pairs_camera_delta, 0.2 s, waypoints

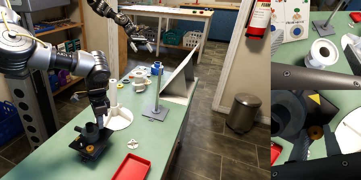R -149 140 766, -3 86 51, -39 -48 79, 27. L 53 -256 1172, 41 78 -48, -83 10 -54, 110. Base. Camera 1356, 2 -86 -51

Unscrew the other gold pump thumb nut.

R: position x=-1 y=-1 z=+2 rotation rx=+0.7 ry=-25.4 rz=-14.9 grip=-11 | L: position x=+0 y=+0 z=+0 | base forward=+0 left=+0 turn_left=+0.0
